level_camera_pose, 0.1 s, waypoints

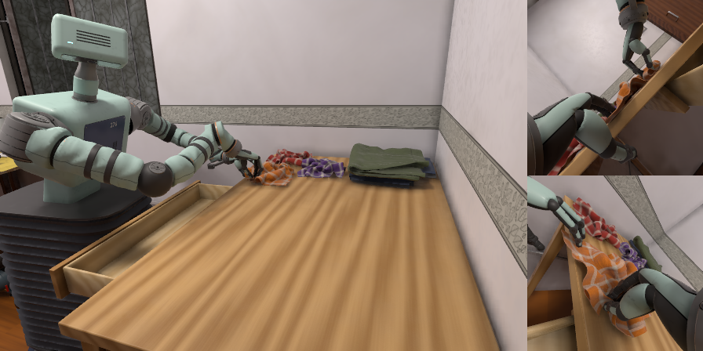R -51 367 1106, 12 99 4, 94 -13 33, 0, tips 14 34 104, 18 45 106, 2 44 104. L -60 395 1253, 60 70 -38, -59 71 38, 59, tips 12 -4 104, 18 -75 106, 4 -76 105. Base. Camera 1160, -1 31 95, 100 4 0
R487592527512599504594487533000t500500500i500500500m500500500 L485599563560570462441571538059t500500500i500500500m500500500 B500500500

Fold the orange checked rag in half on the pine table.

R487593526511599503594488533000t503527485i497480490m502491495 L484599564559571462440570539045i500504500m500504500 B501499500
